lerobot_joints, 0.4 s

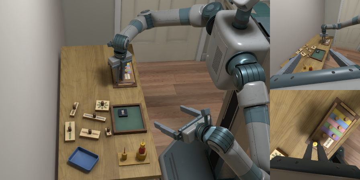R joints 56 41 -64 110 -113 100 124, 552 -215 39, 0 0 -100, -89 -46 0, 19. L joints -8 53 44 133 -64 79 -23, 409 339 328, 45 -79 -40, -85 -52 5, 128. Torso joints 755. Base. Camera 719 1203 1319, -13 -71 -69, -99 13 6
{"right_j1.pos": 56.4, "right_j2.pos": 40.5, "right_j3.pos": -64.2, "right_j4.pos": 110.0, "right_j5.pos": -112.8, "right_j6.pos": 100.3, "right_j7.pos": 124.0, "right_grip.pos": 14, "left_j1.pos": -8.1, "left_j2.pos": 53.1, "left_j3.pos": 44.2, "left_j4.pos": 133.0, "left_j5.pos": -64.5, "left_j6.pos": 79.4, "left_j7.pos": -22.9, "left_grip.pos": 100, "t1.pos": 754.6, "forward.pos": 0.0, "left.pos": 0.0, "turn_left.pos": 0.0}

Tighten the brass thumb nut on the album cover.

{"right_j1.pos": 59.8, "right_j2.pos": 41.5, "right_j3.pos": -69.1, "right_j4.pos": 110.0, "right_j5.pos": -111.0, "right_j6.pos": 97.4, "right_j7.pos": 85.5, "right_grip.pos": 26, "left_j1.pos": -8.1, "left_j2.pos": 53.1, "left_j3.pos": 44.2, "left_j4.pos": 133.0, "left_j5.pos": -64.5, "left_j6.pos": 79.4, "left_j7.pos": -22.8, "left_grip.pos": 100, "t1.pos": 754.5, "forward.pos": 0.0, "left.pos": 0.1, "turn_left.pos": 0.0}
